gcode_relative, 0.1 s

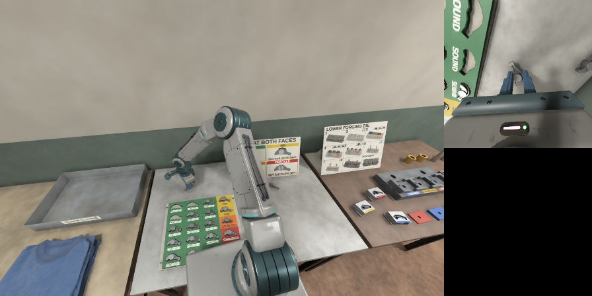R 533 196 31, -1 0 -100, 92 39 0, 19. Base. Camera 4 131 787, 71 -18 -68, -24 -97 0

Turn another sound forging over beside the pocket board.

G91 G1 X-0.1 Y0.1 Z-3.0 A0.0 B0.0 C0.0 S0.0
